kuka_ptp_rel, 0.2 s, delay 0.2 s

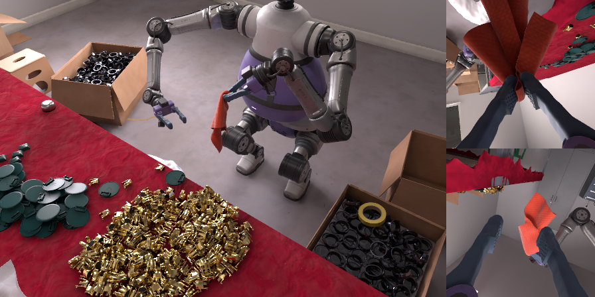R joints 74 54 -111 87 -150 -48 -141, 531 -176 709, 31 95 0, -95 31 0, 48. L joints 56 23 -28 116 64 -90 6, 509 69 922, 45 -66 -61, 82 57 -1, 2. Torso joints 21. Camera 1277 643 1590, -57 -45 -69, -60 80 -2

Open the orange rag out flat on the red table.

L: PTP_REL {A1 0.67, A2 -0.81, A3 -0.40, A4 -0.67, A5 -0.04, A6 0.17, A7 0.03}
L: GRIP(0.2)
